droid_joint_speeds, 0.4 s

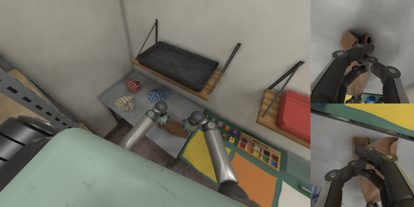R joints 15 4 -25 82 -40 -78 -119, 531 -60 62, 21 5 -98, -98 -4 -21, 0, tips 0 0 141, 23 -4 142, 0 14 148, -23 -4 142. L joints 3 0 -12 92 -11 -85 -149, 506 127 63, 16 -5 -99, 98 16 15, 0, tips 0 4 143, 23 12 141, 0 -13 149, -23 8 141. Torso joints 865. Base. Head 23 54. Camera 121 28 842, 53 22 -81, 39 -92 0

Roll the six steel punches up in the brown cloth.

[-0.09, 0.12, -0.10, 0.27, 0.08, 0.05, 0.10, 1.00, 0.000, 0.000, 0.000, 0.000, 0.000, 0.000, 0.000, 0.000, 0.000, 0.000, 0.000, 0.000, -0.08, 0.02, 0.01, 0.19, 0.00, 0.05, 0.03, 1.00, 0.000, 0.000, 0.000, 0.000, 0.000, 0.000, 0.000, 0.000, 0.000, 0.000, 0.000, 0.000, 0.000, 0.000, 0.000, 0.000, 0.00, 0.00]
